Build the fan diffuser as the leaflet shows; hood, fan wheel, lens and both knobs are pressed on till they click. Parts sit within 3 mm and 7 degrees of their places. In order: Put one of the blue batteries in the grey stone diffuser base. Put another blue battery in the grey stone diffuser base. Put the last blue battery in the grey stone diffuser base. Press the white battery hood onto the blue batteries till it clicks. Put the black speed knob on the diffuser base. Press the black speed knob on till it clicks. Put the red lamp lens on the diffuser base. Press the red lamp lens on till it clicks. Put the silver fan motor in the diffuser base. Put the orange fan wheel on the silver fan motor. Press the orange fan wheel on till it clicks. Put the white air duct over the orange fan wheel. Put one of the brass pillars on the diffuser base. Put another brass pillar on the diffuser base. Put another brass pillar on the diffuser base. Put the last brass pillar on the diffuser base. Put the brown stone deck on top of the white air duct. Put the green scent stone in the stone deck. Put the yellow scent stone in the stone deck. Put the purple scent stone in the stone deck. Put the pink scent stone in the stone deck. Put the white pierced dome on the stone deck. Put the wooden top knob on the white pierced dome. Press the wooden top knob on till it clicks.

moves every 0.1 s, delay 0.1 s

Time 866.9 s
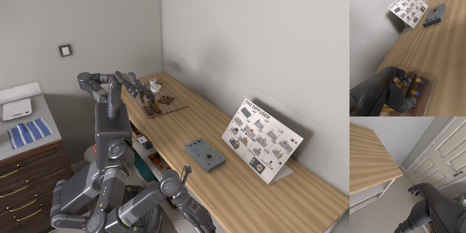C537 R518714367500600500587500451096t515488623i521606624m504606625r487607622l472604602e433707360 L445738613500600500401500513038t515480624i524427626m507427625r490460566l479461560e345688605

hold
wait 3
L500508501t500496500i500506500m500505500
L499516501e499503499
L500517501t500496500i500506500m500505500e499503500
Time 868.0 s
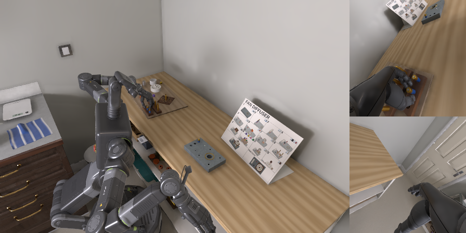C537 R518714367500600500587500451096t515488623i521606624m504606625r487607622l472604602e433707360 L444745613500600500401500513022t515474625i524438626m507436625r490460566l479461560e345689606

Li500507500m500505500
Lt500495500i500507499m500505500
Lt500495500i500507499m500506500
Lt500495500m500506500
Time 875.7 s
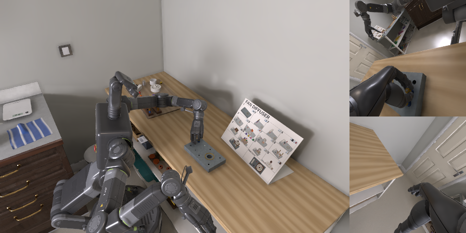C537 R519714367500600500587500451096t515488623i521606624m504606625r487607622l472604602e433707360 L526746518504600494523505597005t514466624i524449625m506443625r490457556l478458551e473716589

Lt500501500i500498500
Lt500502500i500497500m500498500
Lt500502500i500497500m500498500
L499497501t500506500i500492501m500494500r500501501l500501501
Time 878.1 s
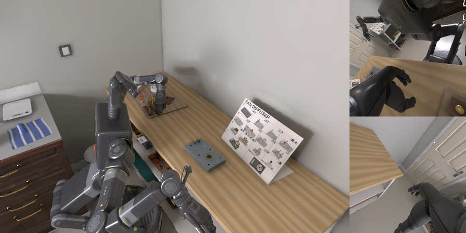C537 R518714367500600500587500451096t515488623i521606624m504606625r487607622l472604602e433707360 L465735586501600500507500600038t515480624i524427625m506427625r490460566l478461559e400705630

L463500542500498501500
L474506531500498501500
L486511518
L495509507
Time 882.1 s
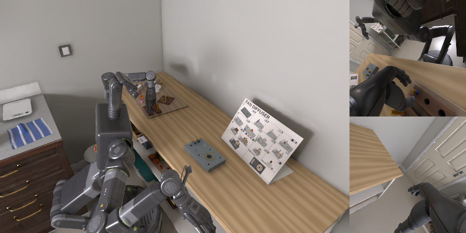C537 R518714367500600500587500451096t515488623i521606624m504606625r487607622l472604602e434708360 L449742604500600500503500600031t515476624i524430625m506430625r490460566l478461559e378698627

L501506500t500496500i500505500m500505500
Lt500496500i500505500m500505500
L500500500t500495500i500505500m500505500
Lt500496500i500505500m500505500
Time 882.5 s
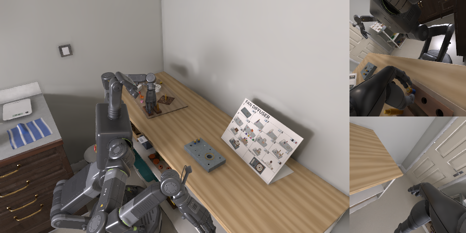C537 R518714367500600500587500451096t515488623i521606624m504606625r487607622l472604602e434708360 L449745604500600500503500600021t515472624i524436626m506436625r490460566l478461559e378698626

Lt500496500i500506500m500505500
Lt500495500i500506500m500505500
Lt500495500i500506500m500505500
Lt500497500i500506500m500503500
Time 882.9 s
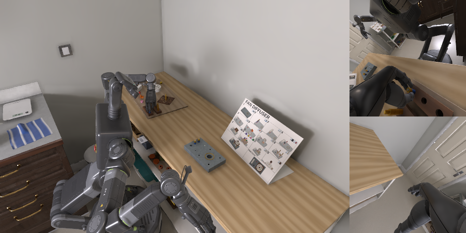C537 R518714367500600500587500451096t515488623i521606624m504606625r487607622l472604602e434708360 L449745604500600500503500600010t515467625i524442626m506442626r490460566l478461559e378698626

Lt500498499i500502499m500502499
Lt500493498i499502499m500503498r500500499
Lt501488496i499503498m500505497r500500497l501500498
L501498501t501490497m500504498
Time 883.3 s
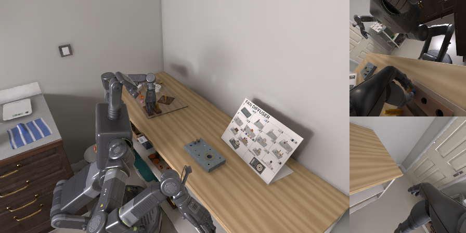C537 R518714367500600500587500451096t515488623i521606624m504606625r487607622l472604602e434708360 L449745604500600500503500600007t515466625i524445626m506443626r490460566l478461559e378698626

L501494500r500500497l501499497
L500490500t500492498m500505498r500500497
L500487500l500500498
L502484499501499500500r500500497l500500498
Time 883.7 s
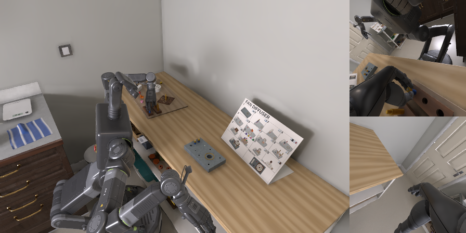C537 R518714367500600500587500451096t515488623i521606624m504606625r487607622l472604602e434708360 L449743604500600500503500600006t515465624i524445625m506443626r490460562l479460556e378698626

L511482488500496501500
L521482475499492501500r500500497l500499498
L531487462499487502500
L539492453499484502500
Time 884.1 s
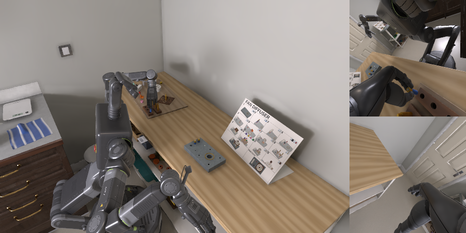C537 R518714367500600500587500451096t515488623i521606624m504606625r487607622l472604602e434708360 L453736599499600500497500600006t515465625i524445625m507443626r491460559l479460554e382699628

L542495450499483502500t501491497r499499499l500499498
L542496450498483502500t501490497i499505498m499506497
L542496449498482502500t501489496r500499499e551508501
L542496449499482501500m499507497r500499499e552505498
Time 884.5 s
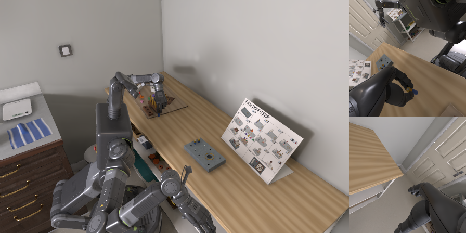C537 R518714367500600500587500451096t515488623i521606624m504606625r487607622l472604602e434708360 L470734579496600498473501596006t515465624i524445625m507443626r490459558l478459552e400705631

L542495449499482501500i498505498e555503494
L542495449498482501500r500499499
L541496450498482501500r500499499
L541496451499483501500
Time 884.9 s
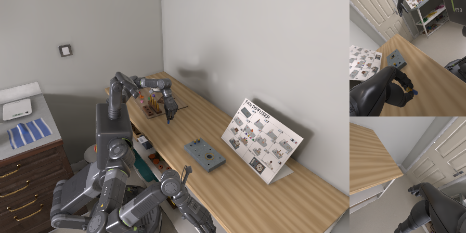C537 R518714367500600500587500451096t515488623i521606624m504606625r487607622l472604602e434708360 L488732557494600495450501586005t516464624i524446625m506443625r490458557l478459551e423706628

L541496451499483502500
L542495450498482501500e555490470
L542496450499482501500
L540497452499483501500
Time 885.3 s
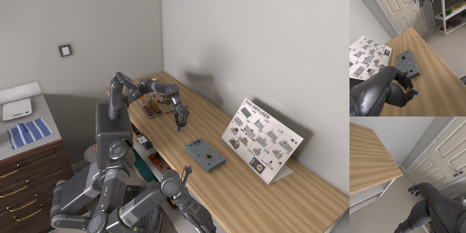C537 R519714367500600500587500451096t515488623i521606624m504606625r487607622l472604602e434708360 L505730536492599491430501571005t516464624i523446625m506443625r490458556l478459551e448704618

L535503458497485502500
L528511468496488503500
L517521483495492503500
L506525497494497503500
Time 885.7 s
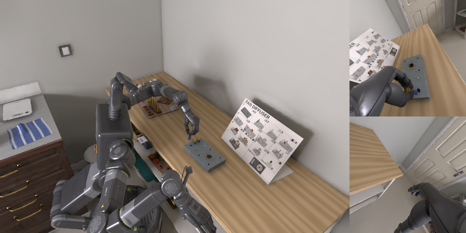C537 R519714367500600500587500451096t515488623i521606624m504606625r487607622l472604602e434708360 L520731517490599486416499555005t516464624i523446625m506443625r490458556l478459551e465703603

L500517503495499502500
Lt500493498i499503499m500505498r499499499
Lr500499500
hold
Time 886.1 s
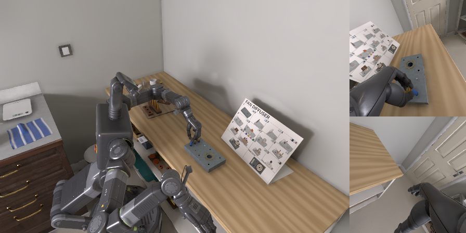C537 R519714367500600500587500451096t515488623i521606624m504606625r487607622l472604602e434708360 L522738516487597479415500552005t516464624i523446625m506443625r490458556l478459551e465708603

hold
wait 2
L498498501
hold
hold
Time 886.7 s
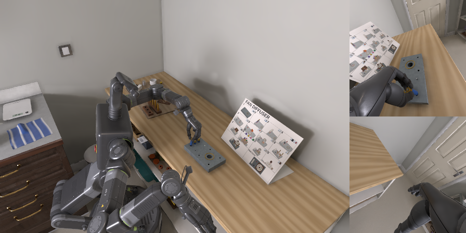C537 R519714367500600500587500451096t515488623i521606624m504606625r487607622l472604602e434708360 L522738516487597480415500552005t515465624i523445625m506443626r490457556l478459551e465708603

L499499501
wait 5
L499501500500500499500t499493498
L499503500500500498500
L499503500
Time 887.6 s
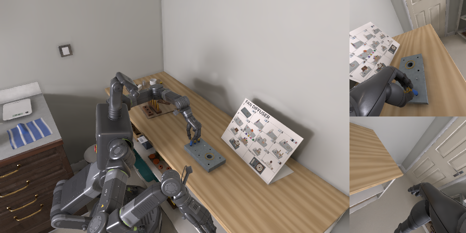C537 R519714367500600500587500451096t515488623i521606624m504606625r487607622l472604602e434708360 L522739516488597480415501552005t515465624i523445625m506443626r490457556l478459551e464709603

L499502501e499498500
L500502502
L501500504501500499500
L499501501504500497500
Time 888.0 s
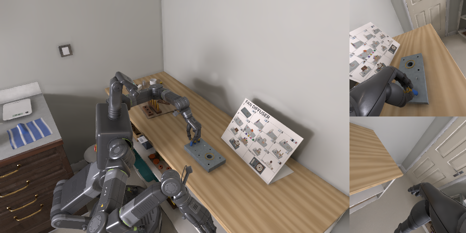C537 R519714367500600500587500451096t515488623i521606624m504606625r487607622l472604602e434708360 L522740516489597480415501552006t515465624i523445625m506443626r490457556l478459551e464708604

L497499497508500495500
L495500494510500493500
L495500494510500493500
L495501495509500494500
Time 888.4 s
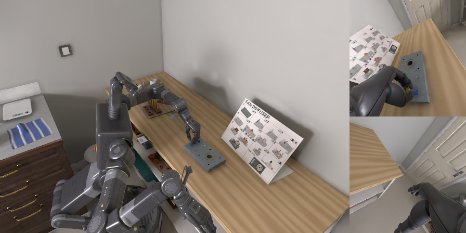C537 R519714367500600500587500451096t515488623i521606624m504606625r487607622l472604602e434708360 L521741515497600491415502552006t515465624i523445625m506443626r490457556l478459551e465706602

L496502496508500496500
hold
L499499500501500499500
hold
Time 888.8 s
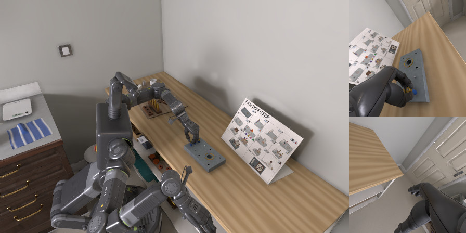C537 R519714367500600500587500451096t515488623i521606624m504606625r487607622l472604602e434708360 L521742514501600500415501552006t515465624i523445625m506443626r490457556l478459551e468704599

hold
L499503501
L499507500
L499508501
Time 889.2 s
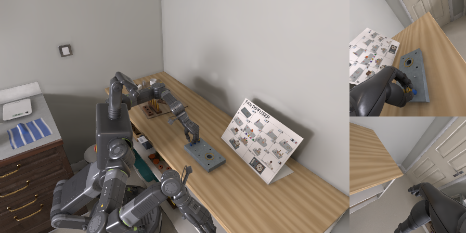C537 R519714367500600500587500451096t515488623i521606624m504606625r487607622l472604602e434708360 L521743514502600500415501552006t515465624i523445625m506443626r490457556l478459551e468704599

L499507501
L499505501
L499503501
L499501501
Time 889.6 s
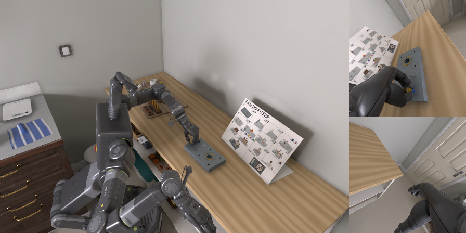C537 R519714367500600500587500451096t515488623i521606624m504606625r487607622l472604602e434708360 L521746514502600500415501553006t515465624i523445625m506443626r490457556l478459551e468706600

hold
hold
Lt499491498m500506497
Lt500493498i500503499m500505498
Lt500498499i500501499m500502499
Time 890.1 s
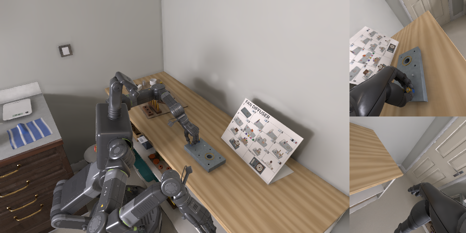C537 R519714367500600500587500451096t515488623i521606624m504606625r487607622l472604602e434708360 L520746514502600500415502553005t515465624i523446625m506443625r490457556l478459551e468706600

L499499501t500501500i500499500m500499500
Lt500501500i499498500m500498500
Lt500502500i499498500m500498500
Lt500503500i500497500m500498500
Lt500506500i500492500m500494500r500501501l500501501
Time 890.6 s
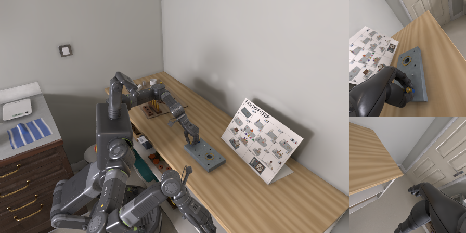C537 R519714367500600500587500451096t515488623i521606624m504606625r487607622l472604602e434708360 L520746514502600500415501552009t515467624i523443625m506441626r490457556l478459551e468706600

L499497500t500511500i500487500m500489500r500500503l500501504
L499494500t500515500i500483500m500485500r500500504l500501503
L500488500500500501500t500513500i500485500m500486500r500501503l501501506
L499481502t500508500r500503504
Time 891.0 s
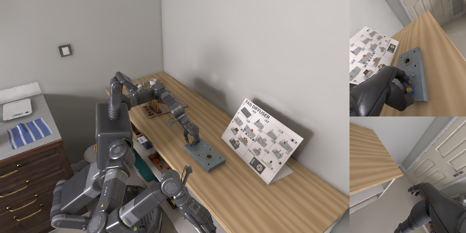C537 R519714367500600500587500451096t515488623i521606624m504606625r487607622l472604602e434708360 L520745514502600500415501552031t515477624i523431625m506431626r490457559l478460554e468706600

L495472508500500501500r500502504e498481504
L489469517r500501505l500500502
L480477534501499500500r500500502
L471489550501498500500r500500502
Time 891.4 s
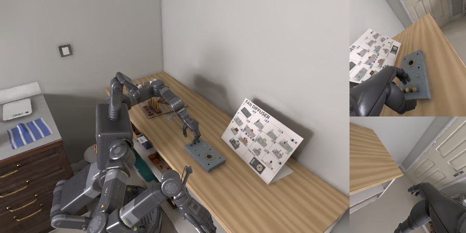C537 R519714367500600500587500451096t515488623i521606624m504606625r487607622l472604602e434708360 L519735517500600500415500552048t515485624i523422625m506422626r490460564l479460559e466700602

L467496557501498500500
L467497558501498500500e445502541
L468497556501498500500e441498535
L467497557501498500500
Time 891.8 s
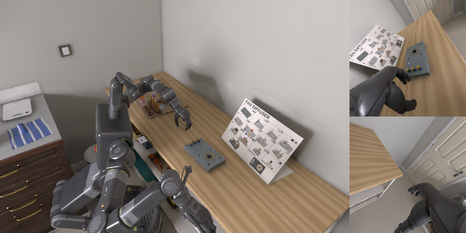C537 R519714367500600500587500451096t515488623i521606624m504606625r487607622l472604602e434708360 L506732539501600502413500550048t515485624i523422625m506422626r490460566l479460559e447700618

L467497557501498500500
L467497557
L468497556501499500500
L467497557502498500500
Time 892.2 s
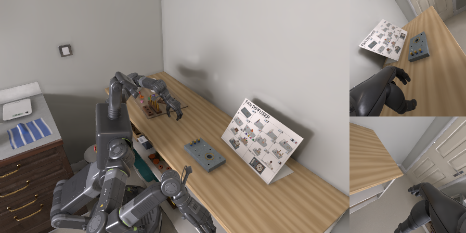C537 R518714367500600500587500451096t515488623i521606624m504606625r487607622l472604602e433708360 L492731563502600503412500548048t515485624i523422625m506422626r490460566l479460559e418700629

L468497557
L468497557501498500500
L468497557501498500500
L468497557501498500500e446498486
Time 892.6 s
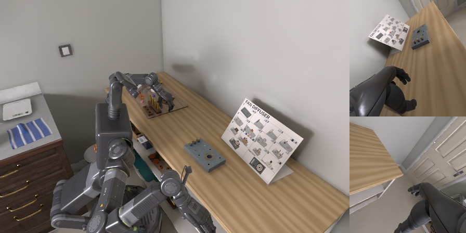C537 R518714367500600500587500451096t515488623i521606624m504606625r487607622l472604602e433708360 L478730587502600504411500545048t515485624i523422625m506422626r490460566l479460559e388700629

L468497558501498500500e454500484
L468497558501498500500e462501484
L469497557502498500500e468500485
L469498556e475501487
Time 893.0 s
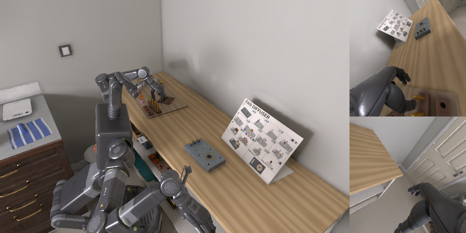C537 R518714367500600500587500451096t515488623i521606624m504606625r487607622l472604602e434708360 L464728611503600505409500542048t515485624i523422625m506422626r490460566l479460559e368699622

L469498556501499500500e483501490
L469497556501498500500e489501493
L469497556502498500500e492502495
L469497556502498500500
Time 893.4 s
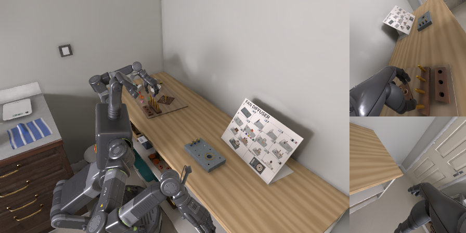C537 R518714367500600500587500451096t515488623i521606624m504606625r487607622l472604602e434708360 L450727635504600507408500540048t515485624i523422625m506422626r490460566l479460559e359700618

L469497556
L470497557501498500500
L470498556502498500500
L470498556502498501500
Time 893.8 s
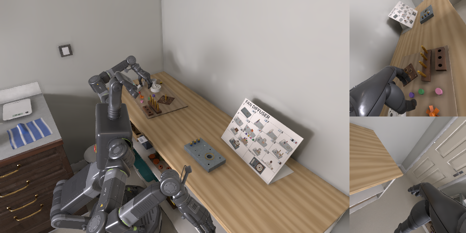C537 R518713367500600500587500451096t515488623i521606624m504606625r487607622l472604602e434708360 L436726659504600508407501538048t515485624i523422625m506422626r490460566l479460559e360700618

L471497556502498501500
L472497554
L475503548502498500500
L479512540
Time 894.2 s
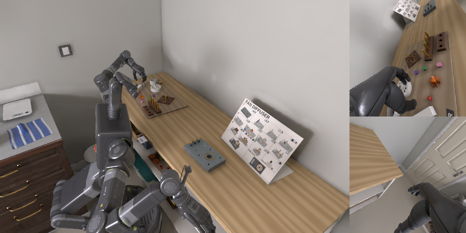C537 R518713367500600500587500451096t515488623i521606624m504606625r487607622l472604602e434708360 L422725682505599510406501535048t515485624i523422625m506422626r490460566l479460559e370699623

L486523527
L495532513
L500534505
L501529501
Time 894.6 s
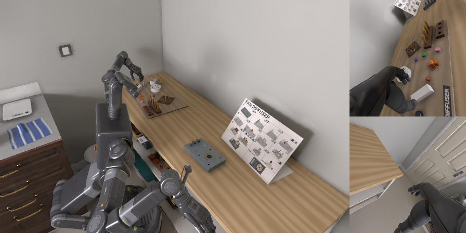C537 R518713368500600500587500451096t515488623i521606624m504606625r487607622l472604602e434708360 L416734694505599511406501534048t515485624i523422625m506422626r490460566l479460559e380699627

L501518500
L501507500
hold
hold
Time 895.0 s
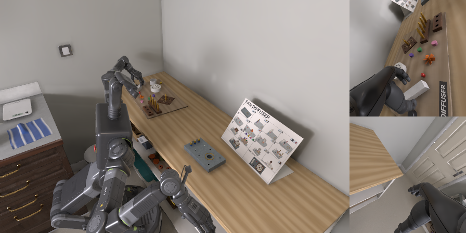C537 R518713367500600500587500451096t515488623i521606624m504606625r487607622l472604602e434708360 L416743694504599511406500534048t515485624i523422625m506422626r490460566l479460559e378700627

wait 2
L501499499
L502499498
L502499498
L502499499
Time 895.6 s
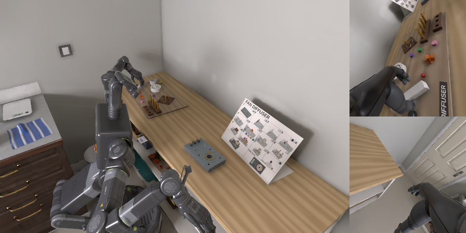C537 R518713367500600500587500451096t515488623i521606624m504606625r487607622l472604602e434708360 L416743694504599512406500534048t515485624i523422625m506422626r490460566l479460559e378700626

hold
hold
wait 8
L501507501t500495500i500505500m500506500
L500515502499501500500
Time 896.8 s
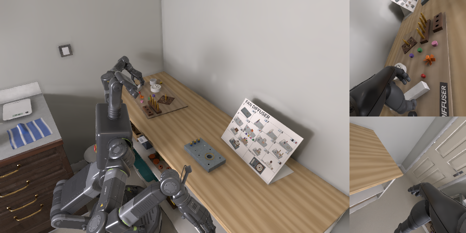C537 R518713367500600500587500451096t515488623i521606624m504606625r487607622l472604602e434708360 L416743694504599512406500534048t515485624i523422625m506422626r490460566l479460559e378700626

L500516502t500495500
L500512501t500496500i500504500m500506500
L500506500t500496500i500504500m500506500
Lt500496500i500504500m500506500
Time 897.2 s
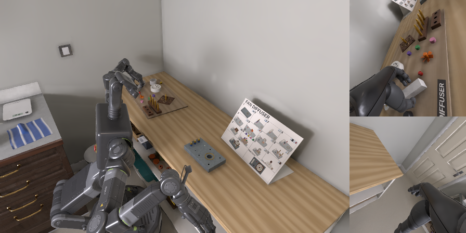C537 R518713368500600500587500451096t515488623i521606624m504606625r487607622l472604602e434708360 L416749695504599510406500535037t515480624i523427625m506428626r490460566l479460559e380700627

Lt500496500i500504500m500506500
Lt500496500i500504500m500506500
Lt500495500i500504500m500506499
Lt500495500i500504500m500506499
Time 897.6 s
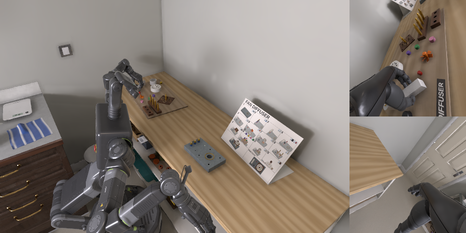C537 R518713367500600500587500451096t515488623i521606624m504606625r487607622l472604602e434708360 L416749695504599511406500535026t515475625i523432625m506436626r490460566l479460559e380700627

Lt500500499i500504500m500501499
Li500504500
Lt500500499i500504500
Li500504500
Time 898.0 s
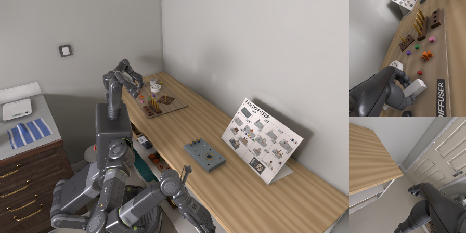C537 R518713367500600500587500451096t515488623i521606624m504606625r487607622l472604602e434708360 L416749695504599511406500535023t515475624i523437625m506438625r490460566l479460559e380700627

Li501500500
L501497499t501491499i500503499m500504499r500500499l500500499
L501494499t501483496i499506497m500507497r500500497l500500497
L501489500t502478494i498510497m500510496l501500497
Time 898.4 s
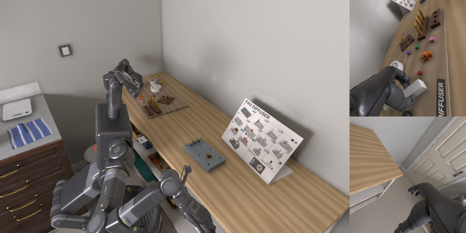C537 R518713367500600500587500451096t515488623i521606624m504606625r487607622l472604602e434708360 L416749695504599511406500535022t515475624i524438625m506438625r490460566l479460559e380700627

L501475500t502480494i498510497r500500497
L502462499t502480494i498511497m499511496r500500497l501499498
R501500499 L504454495l500500498
L508455489r500500497l500500498
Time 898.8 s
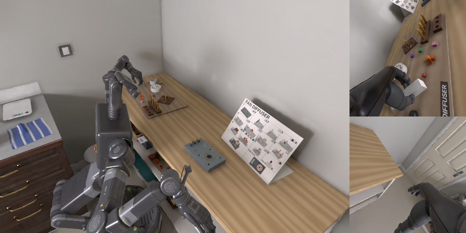C537 R518713368500600500587500451096t515488623i521606624m504606625r487607622l472604602e434708360 L416739695505599511406501535019t515472624i523439625m506439625r491460562l479460556e381700627

L514467478501502501500t502479494m500510496r500500497l500500498
L521481467501504501500e470501491
L526491457500505500500r499499498l500499498e467502488
L531496451499505499500e471503488
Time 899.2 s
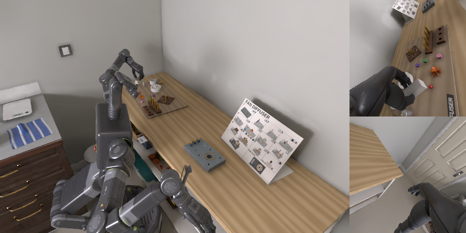C537 R518713367500600500587500451096t515488623i521606624m504606625r487607622l472604602e434708360 L422726686504599512407499537019t515473624i523439625m506439625r491460559l479460553e374699625

L534500446499505500500e476503489
L535501444499506500500r500499499l500499499
L535501445499506499500
L535500446499505499500
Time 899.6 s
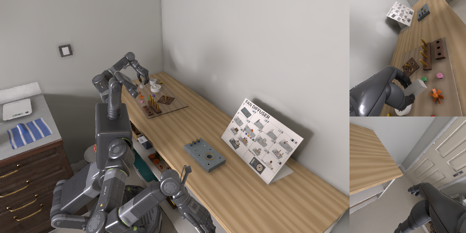C537 R518713367500600500587500451096t515488623i521606624m504606625r487607622l472604602e433708360 L435725665504599512410499544019t515473624i523439625m506439625r490459557l478459552e364700620

L535500446499505499500r500499499l500500499
L534500446499506500500
L535501446498506500500
L535501446499505500500
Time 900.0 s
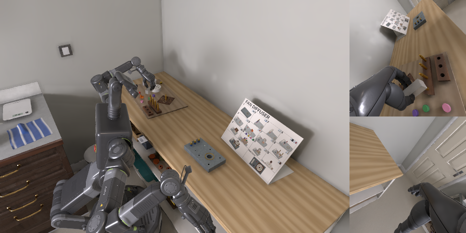C537 R518713367500600500587500451096t515488623i521606624m504606625r487607622l472604602e433708360 L449725642505599511414499551019t515473624i523439625m506439625r490458556l478458551e363700620

L534500447499505499500
L534500446499506499500
L534500446499506500500
L533499448500505500500
